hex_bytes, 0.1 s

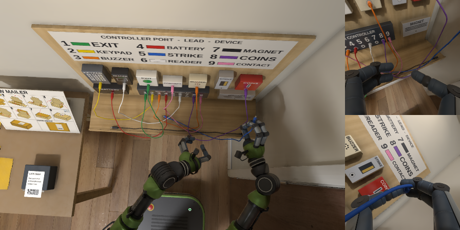R 268 898 183, -11 -48 87, 40 -82 -40, 0, tips 0 -7 126, 12 5 127, -12 12 131. L 86 1070 124, 33 57 75, 87 13 -48, 32, tips 0 25 129, 12 -24 130, -12 -24 130. Base. Camera 1268, -2 98 22, 100 2 0

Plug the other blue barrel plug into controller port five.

8128C689C748849701FFF80080080080080080080080080080687B8187F88117D7C3480080080080080F7FE800800800800800800
